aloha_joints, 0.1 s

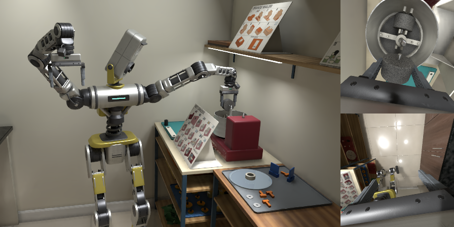R joints -22 147 46 70 -42 112 -156, 403 -279 517, 0 0 -100, 0 -100 0, 110. L joints 140 48 80 64 48 80 -122, 80 728 270, 0 0 -100, -20 -98 0, 75. Torso joints 417. Base. Camera 1704 -378 749, -88 38 -27, 39 92 2
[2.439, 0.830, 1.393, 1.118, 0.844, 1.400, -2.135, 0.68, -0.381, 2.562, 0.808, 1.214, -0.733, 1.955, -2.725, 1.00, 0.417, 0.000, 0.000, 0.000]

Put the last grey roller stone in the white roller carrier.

[2.403, 0.847, 1.455, 1.157, 0.856, 1.334, -2.146, 0.59, -0.380, 2.560, 0.808, 1.215, -0.734, 1.955, -2.725, 1.00, 0.417, 0.000, 0.000, 0.000]
